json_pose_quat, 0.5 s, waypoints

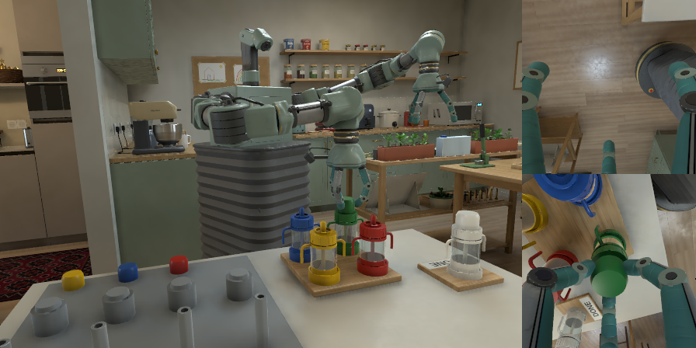R 526 -140 147, 0 0 -100, -17 99 0, 37, tips 0 -26 146, 23 13 146, -23 13 146. L 526 340 336, 0 0 -100, 0 -100 0, 142, tips 0 82 147, 71 -41 147, -71 -41 147. Base. Camera 1006 -870 373, -72 67 -17, 68 73 -4
{"right": {"position": [0.526, -0.140, 0.147], "rotation": [0.001, 0.083, -0.997, 0.002], "gripper": 0.037, "thumb": [0.000, -0.026, 0.146], "index": [0.023, 0.013, 0.146], "middle": [-0.023, 0.013, 0.146]}, "left": {"position": [0.526, 0.340, 0.336], "rotation": [0.001, 1.000, 0.000, -0.001], "gripper": 0.142, "thumb": [0.000, 0.082, 0.147], "index": [0.071, -0.041, 0.147], "middle": [-0.071, -0.041, 0.147]}, "base": [0.000, 0.000, 0.000]}

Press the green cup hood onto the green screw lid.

{"right": {"position": [0.523, -0.140, 0.135], "gripper": 0.022, "thumb": [0.000, 0.000, 0.133], "index": [-0.009, -0.005, 0.125], "middle": [0.009, -0.006, 0.124]}, "left": {"rotation": [0.000, 1.000, 0.000, -0.001]}}
